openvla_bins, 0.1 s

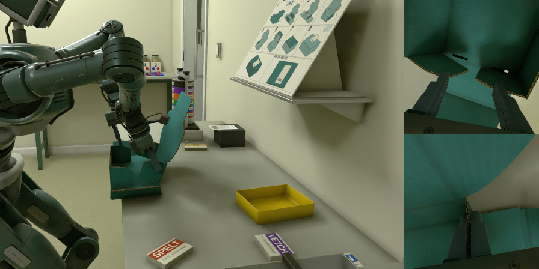R -139 100 1175, 38 87 33, 23 25 -94, 2. L -263 20 1368, 22 93 30, -95 28 -16, 58. Base. Camera 464, 2 -97 -26

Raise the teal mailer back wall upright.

128 129 129 131 133 116 0 131 128 129 128 128 128 138 128 128 128
